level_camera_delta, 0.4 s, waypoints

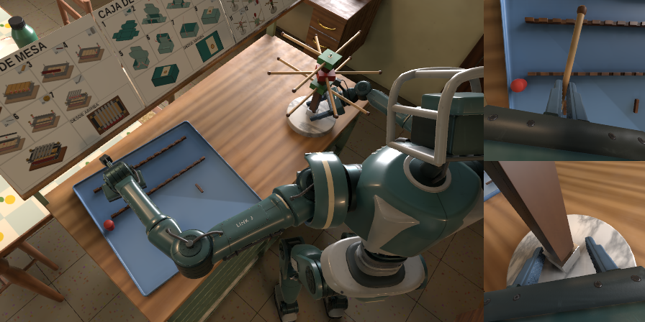R 325 1057 920, -85 52 -7, -8 0 100, 67. L -308 986 501, -14 96 26, 88 0 47, 9. Base. Camera 1916, 4 84 54, 100 -4 0

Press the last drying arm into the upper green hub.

R504526497500500494500 L613468551499555499491 B500500500
